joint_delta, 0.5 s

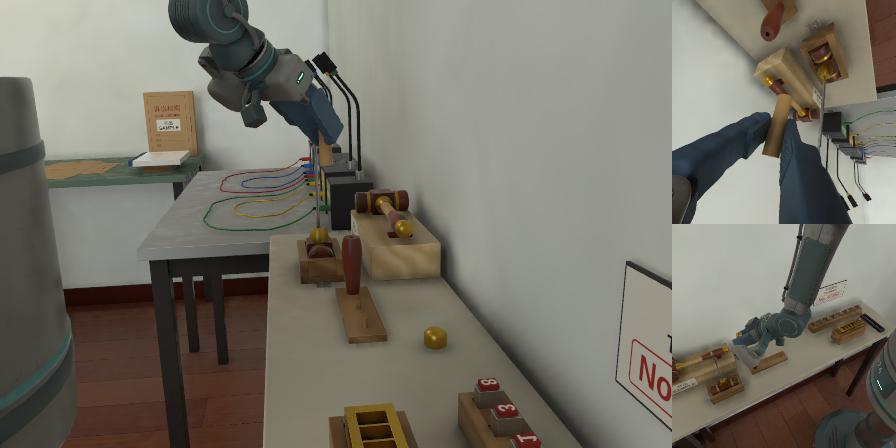R joints -1 45 124 19 -37 -5, 641 -43 1068, 72 -19 -67, 25 97 0, 18. Torso joints 407. Base. Camera -140 -510 1155, 84 48 -24, 49 -87 -3

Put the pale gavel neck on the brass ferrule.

R450455405597632389494 B500500500
